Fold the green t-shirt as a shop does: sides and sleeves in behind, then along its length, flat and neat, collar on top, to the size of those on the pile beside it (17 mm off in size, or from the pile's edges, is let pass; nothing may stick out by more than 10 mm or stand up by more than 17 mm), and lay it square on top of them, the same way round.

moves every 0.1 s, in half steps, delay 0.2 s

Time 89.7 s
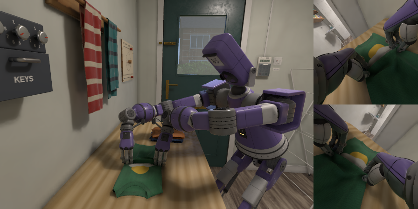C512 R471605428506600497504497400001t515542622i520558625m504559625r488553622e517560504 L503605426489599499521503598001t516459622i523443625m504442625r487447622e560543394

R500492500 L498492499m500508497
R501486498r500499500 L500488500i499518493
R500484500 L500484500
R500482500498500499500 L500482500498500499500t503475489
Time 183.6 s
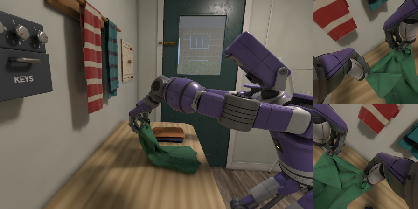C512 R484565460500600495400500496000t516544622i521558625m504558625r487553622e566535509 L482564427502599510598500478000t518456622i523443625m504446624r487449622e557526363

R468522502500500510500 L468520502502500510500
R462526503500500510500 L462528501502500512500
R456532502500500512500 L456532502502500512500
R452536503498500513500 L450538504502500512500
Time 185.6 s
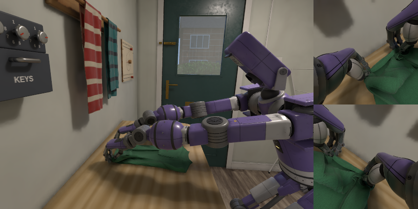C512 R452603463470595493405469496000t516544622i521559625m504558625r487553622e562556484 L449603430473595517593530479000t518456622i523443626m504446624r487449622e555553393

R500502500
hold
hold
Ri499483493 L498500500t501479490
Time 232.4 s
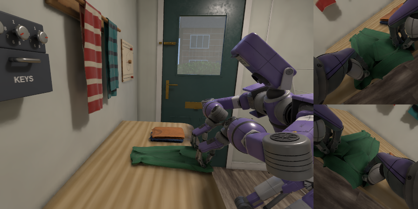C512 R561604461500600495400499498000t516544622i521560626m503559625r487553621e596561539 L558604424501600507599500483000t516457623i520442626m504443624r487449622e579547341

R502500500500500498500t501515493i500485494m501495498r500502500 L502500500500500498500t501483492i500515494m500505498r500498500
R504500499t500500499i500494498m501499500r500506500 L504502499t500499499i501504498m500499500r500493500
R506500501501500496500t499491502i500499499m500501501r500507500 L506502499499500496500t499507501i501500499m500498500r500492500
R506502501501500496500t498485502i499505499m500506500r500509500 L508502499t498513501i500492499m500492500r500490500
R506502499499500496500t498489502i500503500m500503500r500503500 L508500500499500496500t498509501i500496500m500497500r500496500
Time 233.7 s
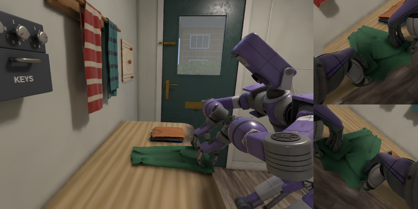C512 R564604461505600495400505498031t515524625i521569625m504571626r487570621e596561539 L561604424506600506598495483031t514475624i521431626m504429625r487430622e580547341

R498466500m500498500 L498466500m500502500
R496462501 L494462501m500502500
R488458502m500499500 L488458500
R480456504 L479454498t501500500m500501500
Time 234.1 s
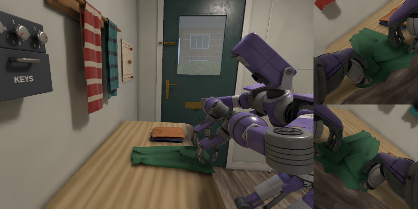C512 R563598461505600495400505498031t514524625i521569625m504570625r487570621e594558539 L561598424506600506598495483031t514476624i521431626m504430625r487430622e579543341

R465456509500500502500 L464456495498500502500
R448456516501500504500 L448456492
R437460520499500504500e501472508 L435460490501500504500e507476493
R433464521499500504500e501474506 L431464489e507480493
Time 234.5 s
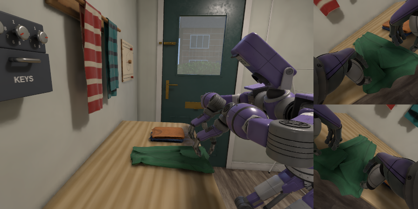C512 R558589462504600495400504498031t514524625i521569625m504570625r487570621e593553539 L555589423505600506598496483030t515476624i521431626m504431625r487430622e580539340

R435470521501500504500 L433470488501500506500e505488493
R440476517501500504500 L439476489e502492498
R458484512499500504500 L456486492501500504500e500496500
R473490509 L473490495
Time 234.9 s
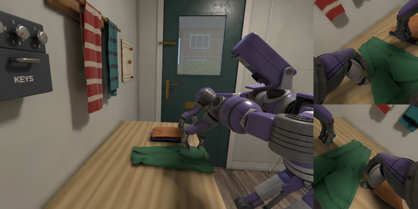C512 R544582466502600495400502498031t514524625i521569625m504570625r487570621e593548540 L541582421502600506599499483030t515476624i521431626m504431625r487430622e581535339

R487496507 L487496498
L496498499
hold
hold
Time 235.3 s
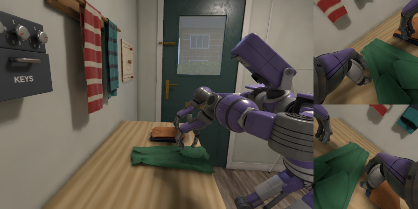C512 R539580468500600494400500498031t514524625i521569625m504570625r487570621e593547540 L536580420501600507599500483030t515476624i521431626m504431625r487430622e581534339

L494500499
L483500497
L471500495500502502500
L456500494
L441500491500504502500
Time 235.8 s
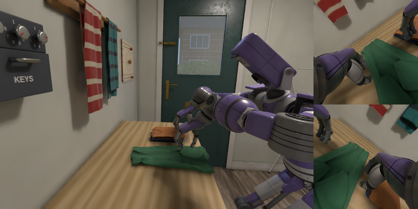C512 R539580468500600494400500498031t514524625i521569625m504570625r487570621e593547540 L534580420501600507599500483030t515476624i521431626m504431625r487430622e580534340

L429500489500504502500e492502510
L418500487501504504500e487496519
L408500487501506504500
L404500490501506504500
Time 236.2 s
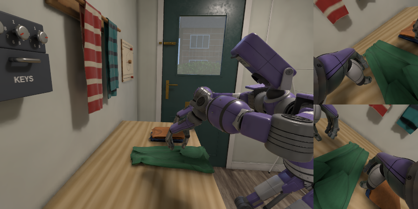C512 R539580468500600494400500498031t514524625i521569625m504570625r487570621e593547540 L523580418501600507598501481030t515476624i521431626m504431625r487430622e579535341

L405504492501506504500
L403502492501506504500
L403508494501506504500
L411514494501506504500
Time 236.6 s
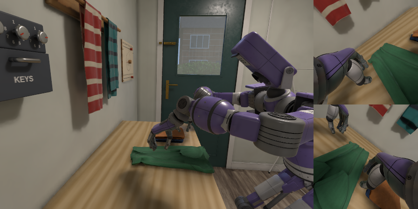C512 R539580468500600494400500498031t514524625i521569625m504570625r487570621e593547540 L503580416499600507597503476030t515476624i521431626m504431625r487430622e575536348

L418518495501506506500
L424522496501506506500
L432520497501506504500
L443520499
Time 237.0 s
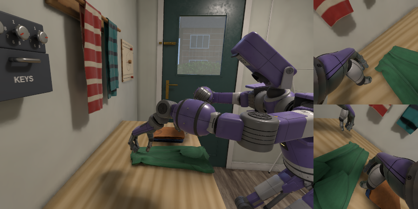C512 R539580468500600494400500498031t514524625i521569625m504570625r487570621e593547540 L484582415498600508596504472030t515476624i521431626m504431625r487430622e569539359

L455516500501502504500
L471512499501502504500
L484506499
L492504500
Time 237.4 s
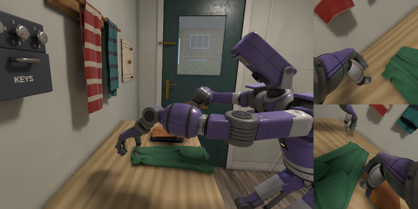C512 R539580468500600494400500498031t514524625i521569625m504570625r487570621e593547540 L471586414496600509595506469030t515476624i521431626m504431625r487430622e565542373

hold
hold
hold
L501500506
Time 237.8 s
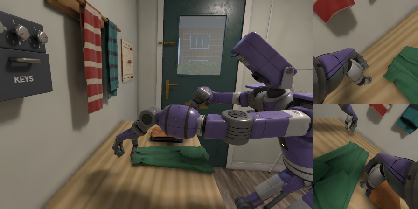C512 R539580468500600494400500498031t514524625i521569625m504570625r487570621e593547540 L469587414495599509595507468030t515476624i521431626m504431625r487430622e564543377

L501502516498498500500
L504506532498494498500
L506510542498492498500
L508514551500492498500e496496523
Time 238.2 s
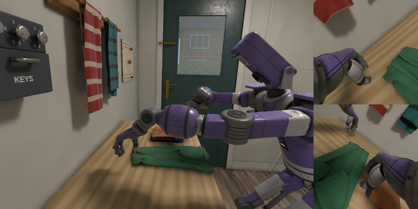C512 R539580468500600494400500498031t514524625i521569625m504570625r487570621e593547540 L469588416495600508595507469030t515476624i521431626m504431625r487430622e564543378

L509518555500490500500
L508522553498490500500
L509524549498492500500
R500500500 L507530535498494498500
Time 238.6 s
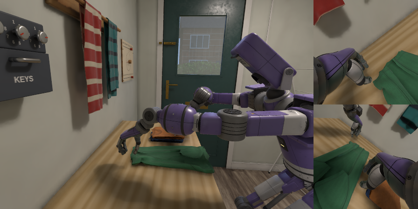C512 R539580468500600494400500498031t514524625i521569625m504570625r487570621e593547540 L471591427496600507597506476030t515476624i521431626m504431625r487430622e563542382

L506532523
L505532513500498500500
L503532507
L501528504
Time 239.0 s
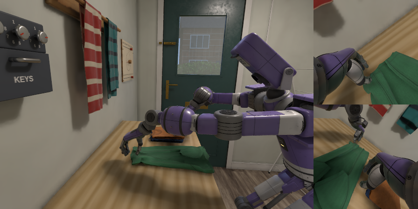C512 R539580468500600494400500498031t514524625i521569625m504570625r487570621e593547540 L472597434496600506598505479030t515476624i521431626m504431625r487430622e563545388

L500524502
L500518502
L500512500
hold
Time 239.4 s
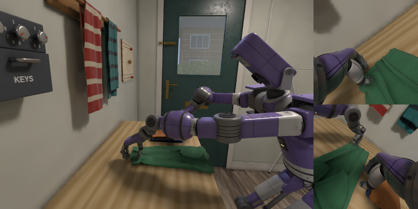C512 R539580468500600494400500498031t514524625i521569625m504570625r487570621e593547540 L473603434496600506598505480030t515476624i521431626m504431625r487430622e563548389

L500502500
Lt500498500i500502500m500502500r500502500
Lt500496499i500504499m500501499r500506500
Lt500499500i500502500m500501500r500501500
Lt500496499i500503499m500501500r500504500
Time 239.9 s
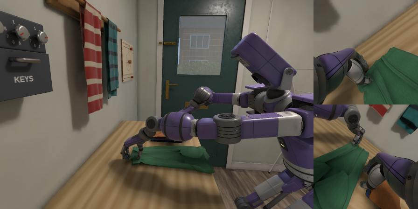C512 R539580468500600494400500498031t514524625i521569625m504570625r487570621e593547540 L473604435496600506598505480028t515475624i521432626m504432625r487431622e563549390

Lt501491498i499505499m500503500r500503500
Lt500501500i499500500m500500501r500501500
Lt500494499i500504499m500502499r500503500
Lt501487497i500508498m500504499
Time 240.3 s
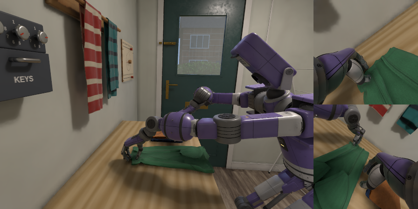C512 R539580468500600494400500498031t514524625i521569625m504570625r487570621e593547540 L473604435496600506598505480019t516469623i521437624m504434625r487436622e563549390

Lt502479493i500513496m500507497
Lt502481493i500511497m500507498r500502500
Lt501487494i500509497m500506498r500503500
Lt501487495r500503500
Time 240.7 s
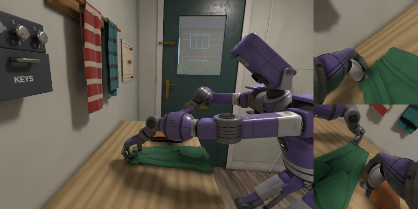C512 R539580468500600494400500498031t514524625i521569625m504570625r487570621e593547540 L473604435496600506598505480002t516458620i521443623m504439623r487439622e563549390

Lt501490496i499510497m500502500r500504500
Lt501494498i499508498m500501501
Lt501493498i499509497m500501501r500503500
Li499509497m500502501
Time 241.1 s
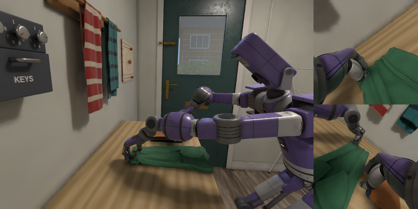C512 R539580468500600494400500498031t514524625i521569625m504570625r487570621e593547540 L473604435496600506598505480000t515455620i521443624m504443622r487443622e563549390

Lt502489496i499511496m500503500r500502500
Lt503484493i499515495m500504499r500502500
Lt503483492i499516494m500505498r500502500
Lt503482492i499517494r500502500
Li499517493m501505498r500502500
Lt503482491r500502500
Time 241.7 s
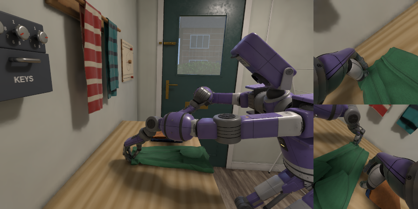C512 R539580468500600494400500498031t514524625i521569625m504570625r487570621e593547540 L473604435496600506598505480000t515454621i521443625m504446623r487447622e563549390

Lt503482491i498518493m501505498r500502500
hold
Lt502482491m500505498
Lt502481491m500506498r500501500
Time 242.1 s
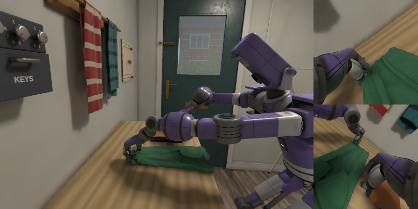C512 R539580468500600494400500498031t514524625i521569625m504570625r487570621e593547540 L473604435496600506598505480000t516453621i525446625m505447623r487449622e563549390

Li494515493
hold
Li495516493r500501500
hold
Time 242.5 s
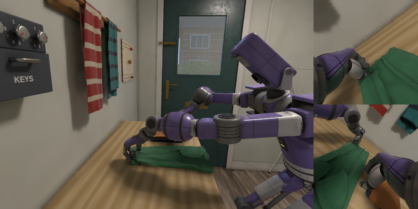C512 R539580468500600494400500498031t514524625i521569625m504570625r487570621e593547540 L473604435496600506598505480000t515453621i524446625m504447624r487450622e563549390

Li496517492
Lt503481490m500506497
Li497518492
hold
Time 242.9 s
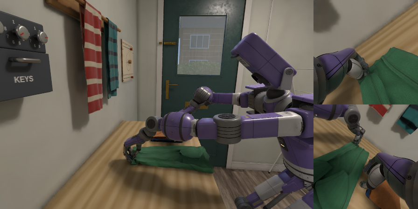C512 R539580468500600494400500498031t514524625i521569625m504570625r487570621e593547540 L473604435496600506598505480000t513452621i519446625m504448624r487451622e563549390

hold
Lr500501500
L500498502
L499494504
L496490509500500502500
L494488513501500504500
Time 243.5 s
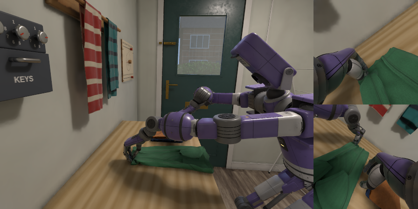C512 R539580468500600494400500498031t514524625i521569625m504570625r487570621e593547540 L473604435496600506598505480000t513453621i518446625m503448623r487452622e563549390

L493490518501500504500
L491492518501500504500
L492496520501500506500
L492500522501500506500
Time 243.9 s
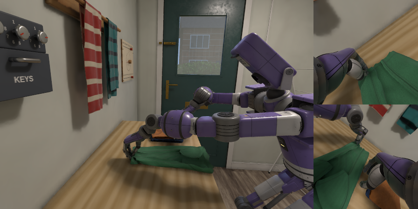C512 R539580468500600494400500498031t514524625i521569625m504570625r487570621e593547540 L471601438494600507598508480000t513453621i518446625m503448623r487452622e563548392

L494504520501500504500
L495504517501500504500
L496504511
L498504509500500502500
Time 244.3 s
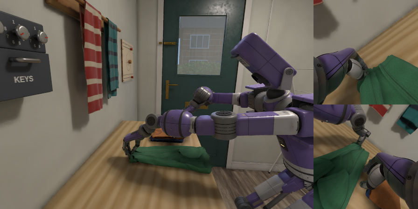C512 R539580468500600494400500498031t514524625i521569625m504570625r487570621e593547540 L470601442491599507597511480000t513453621i518446625m503448623r487452622e564548398

hold
hold
hold
hold
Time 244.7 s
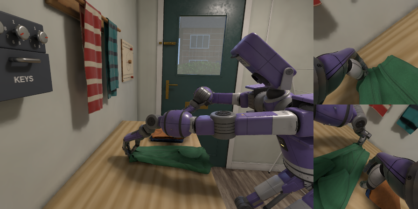C512 R539580468500600494400500498031t514524625i521569625m504570625r487570621e593547540 L469602443489599507597512480000t513453621i518446625m503448623r487452622e564549401

hold
L500502500500500502500
L500504500501500504500
L500508500501500506500
L500508500t505481491m501505498
L500504500501500504500t504487494i501514494m501502499r500497500
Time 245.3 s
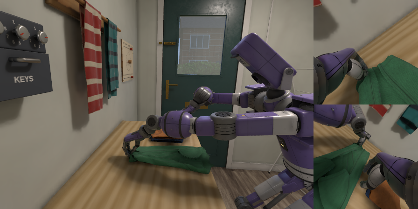C512 R539580468500600494400500498031t514524625i521569625m504570625r487570621e593547540 L469603443487599508597514480000t513453621i518446625m503449623r487452622e564549399

L498498498t503500500i502505498m501498501r500494500
L498496498501500504500t502513503i501493500m500490501r500489500
L496496501501500504500t501511503i502497500m500494501r500493500
L496496501501500504500t501516503i501492500m500490501r500492500
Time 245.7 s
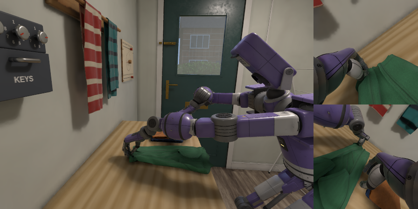C512 R539580468500600494400500498031t514524625i521569625m504570625r487570621e593547540 L469603443485599508597516480000t514455622i520445625m504447624r487447622e564550397

L498496500503500504500t500506501i501497500m500497501r500496500
L498498500501500504500t500508500i500493500m500493500r500492500
L498498500501500504500t500506500i500493500m500494500r500492500
L498494500
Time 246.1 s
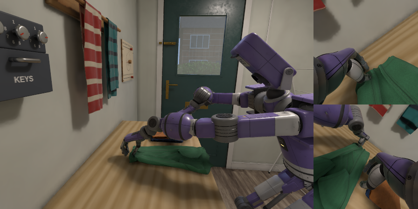C512 R539580468500600494400500498031t514524625i521569625m504570625r487570621e593547540 L468602443482598509596520480016t515469625i521438625m504438625r487438622e564550395

L500486498i500497500
L504476497
L505468495e498474478
L510460490
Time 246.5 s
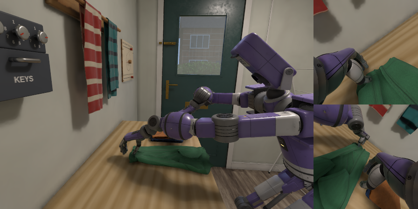C512 R539580468500600494400500498031t514524625i521569625m504570625r487570621e593547540 L468600443480598509596521480028t515475625i521432625m504432625r487431622e564549394

L515456485
L523458479
L530464474499502496500
L544466463499504492500
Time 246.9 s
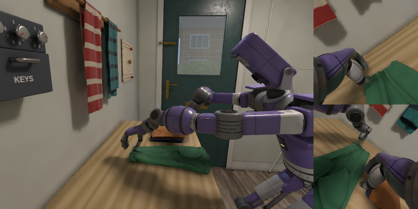C512 R539580468500600494400500498031t514524625i521569625m504570625r487570621e593547540 L471592441480598509596521480028t515475625i521432625m504432625r487431622e563544387

L557470455500504490500
L564474449500506490500e518472415
L565480447500506488500
L564486449497506486500
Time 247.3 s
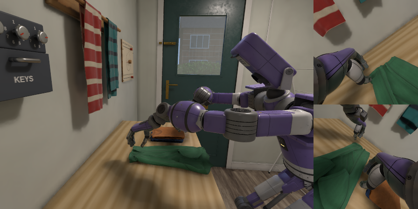C512 R539580468500600494400500498031t514524625i521569625m504570625r487570621e593547540 L481585433485598509596517478028t515475625i521432625m504432625r487431622e565539372

L557492457497506486500
L541496470
L525498479501504494500
L511500492
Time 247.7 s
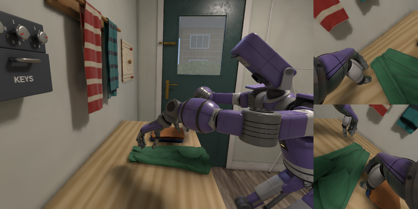C512 R539580468500600494400500498031t514524625i521569625m504570625r487570621e593547540 L493582423493599508596509474028t515475625i521432625m504432625r487431622e570535357

L504502497
hold
hold
R503502493
R508504486500502500500
